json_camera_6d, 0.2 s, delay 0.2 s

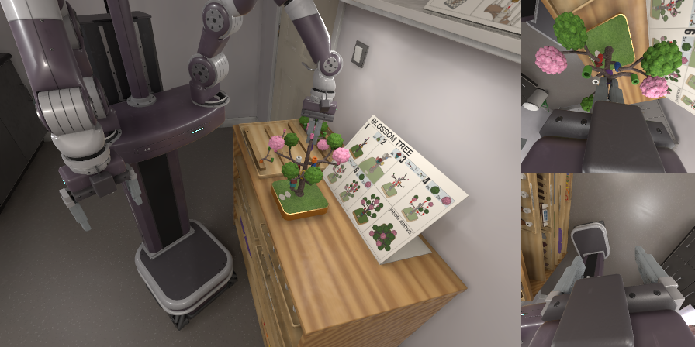R -309 75 553, -6 76 65, -71 42 -56, 94. L 162 -108 838, -11 86 50, 95 24 -20, 8. Base. Camera 701, 6 -76 -65
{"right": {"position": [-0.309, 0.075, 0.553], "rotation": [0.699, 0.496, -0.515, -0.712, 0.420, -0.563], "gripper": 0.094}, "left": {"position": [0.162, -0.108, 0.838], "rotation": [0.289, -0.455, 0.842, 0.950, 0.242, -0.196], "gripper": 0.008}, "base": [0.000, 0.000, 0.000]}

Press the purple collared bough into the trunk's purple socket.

{"right": {"position": [-0.310, 0.074, 0.553], "rotation": [0.699, 0.496, -0.515, -0.712, 0.419, -0.563], "gripper": 0.094}, "left": {"position": [0.160, -0.101, 0.844], "rotation": [0.290, -0.455, 0.842, 0.950, 0.241, -0.197], "gripper": 0.000}, "base": [0.000, 0.000, 0.000]}
